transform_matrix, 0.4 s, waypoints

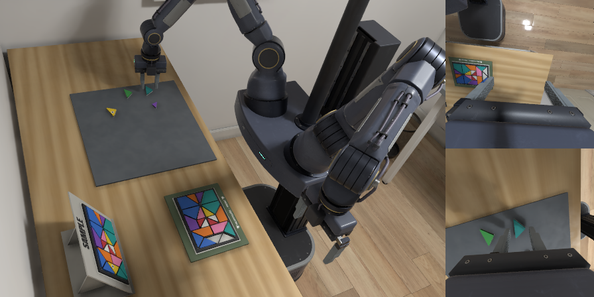R 409 -406 37, 0 0 -100, -98 22 0, 39. L 330 460 273, 0 0 -100, 0 100 0, 110. Base. Camera 824 749 1000, -40 -57 -71, -89 42 16
right matrix: -0.221 -0.975 0.001 0.409 -0.975 0.221 0.001 -0.406 -0.001 -0.001 -1.000 0.037; gripper: 0.039
left matrix: -1.000 0.000 -0.002 0.330 0.000 1.000 0.000 0.460 0.002 0.000 -1.000 0.273; gripper: 0.110
base: 0.000 0.000 0.000

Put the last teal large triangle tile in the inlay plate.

right matrix: -0.222 -0.975 0.001 0.409 -0.975 0.222 0.001 -0.406 -0.002 -0.001 -1.000 0.023
left matrix: -1.000 0.000 -0.002 0.330 0.000 1.000 -0.001 0.460 0.002 -0.001 -1.000 0.273
base: 0.000 0.000 0.001
